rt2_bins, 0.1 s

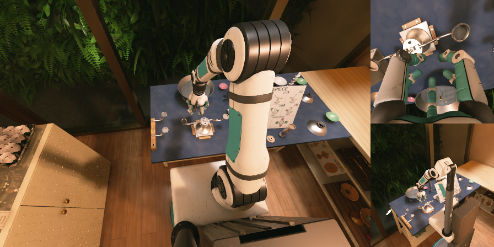R 532 30 190, -1 -1 -100, 96 27 -1, 52, tips 0 -34 147, 32 -11 147, 20 28 147, -20 27 146, -32 -11 147. Base. Camera 10 177 896, 52 -8 -85, -14 -99 0

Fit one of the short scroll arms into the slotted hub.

0 132 146 127 127 128 125 170 128 128 128 128 128 128 128 128 128 128 128 128 128 128 128 128 128 128
